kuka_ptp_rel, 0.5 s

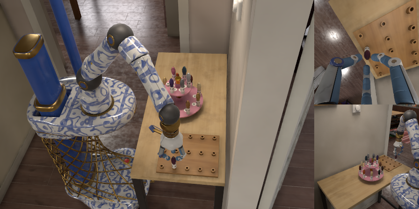R joints 14 33 -26 102 18 50 -82, 449 -256 930, 0 0 -100, 83 56 0, 27, tips 0 -21 146, 18 11 146, -18 11 147. Torso joints 540. Base. Camera 601 -1028 2070, -16 67 -73, 99 15 -9

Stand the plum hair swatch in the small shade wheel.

PTP_REL {A1 0.15, A2 0.77, A3 0.45, A4 0.47, A5 0.42, A6 -1.21, A7 -0.16}
GRIP(26.6)
